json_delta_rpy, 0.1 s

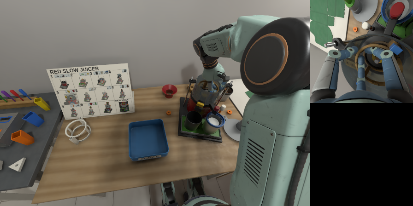R 464 -182 203, -16 -47 -87, 27 82 -50, 19, tips 0 -18 147, 15 9 146, -15 9 147. Base. Head -8 51. Camera 56 200 644, 62 -9 -78, -14 -99 0

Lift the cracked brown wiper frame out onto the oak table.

{"arm": {"grip": 0.09, "index": {"index_x": -2.3, "index_y": -0.9, "index_z": -0.1}, "middle": {"middle_x": 2.2, "middle_y": -1.0, "middle_z": -0.1}}}
